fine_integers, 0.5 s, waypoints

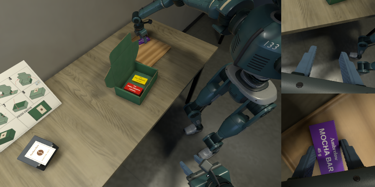R 314 -673 19, -26 -5 -97, -17 99 0, 48. L 534 273 249, 2 -73 -68, -100 -1 -1, 45. Base. Camera 734 352 863, -20 -54 -81, -93 37 -2
31403,-67300,1931,2464,-28667,367,4819,53423,27312,24856,17475,-17396,7704,4488,0,0,0

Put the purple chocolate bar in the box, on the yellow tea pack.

31372,-67237,4019,2530,-28661,373,4219,53423,27313,24855,17476,-17396,7705,4488,-2,-7,3
